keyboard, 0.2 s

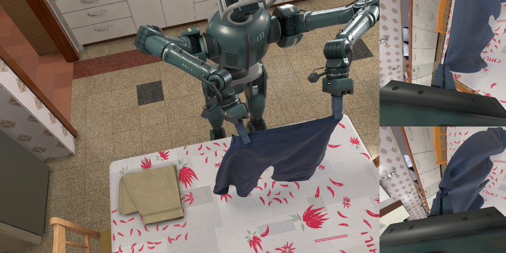R 87 852 453, 35 67 -65, -28 74 61, 3. L 389 848 523, 4 70 -71, -7 71 70, 3. Base. Camera 1404, -9 85 51, 99 11 0

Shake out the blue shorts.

R> a3 r5 s1 i1 e3 j2 x2 L> d2 f2 w1 e2 l1 z2
